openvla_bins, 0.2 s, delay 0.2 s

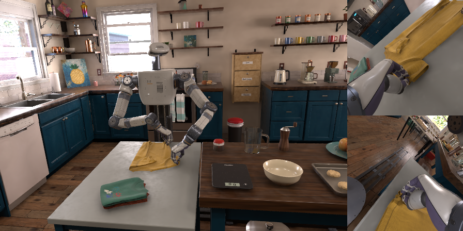R -50 205 1763, 4 96 27, 100 -3 -6, 0, tips 15 48 120, 22 59 126, 4 57 125, -13 52 122, -27 54 109. L 28 283 1464, 4 96 27, 100 -3 -5, 0, tips 17 -48 121, 23 -60 126, 4 -54 124, -12 -51 121, -28 -54 109. Base. Camera 1481, -4 -96 -27

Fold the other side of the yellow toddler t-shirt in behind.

128 125 127 128 129 126 0 128 129 127 128 127 128 128 128 128 128 127 128 128 127 128 127 121 126 129 128 126 0 128 128 128 128 129 128 129 129 129 128 129 128 128 128 128 128 128 128
